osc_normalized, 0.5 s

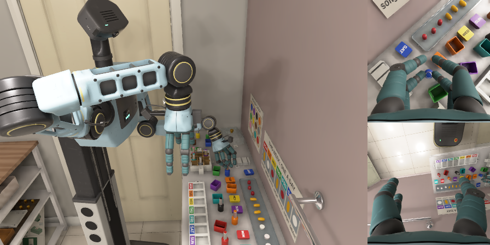R 364 -305 456, 0 0 -100, 0 100 0, 112, tips 19 -66 131, 19 66 131, -19 66 131, -19 -66 131. L 503 170 73, 46 -34 -82, -61 -79 -1, 8, tips 18 13 131, 19 -12 131, -19 -14 131, -19 14 131. Base. Camera 468 -841 831, -15 87 -46, 99 14 -5

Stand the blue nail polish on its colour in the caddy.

[0.000, 0.000, 0.000, 0.000, 0.000, 0.000, -1.00, 0.000, 0.000, 0.000, 0.000, 0.000, 0.000, 0.000, 0.000, 0.000, 0.000, 0.000, 0.000, 0.000, 0.000, 0.000, 0.000, 0.000, 0.000, 1.00, 0.000, -0.038, -0.011, 0.000, 0.048, -0.017, 0.000, 0.034, -0.015, 0.000, -0.035, -0.015, 0.000, 0.000, 0.000]
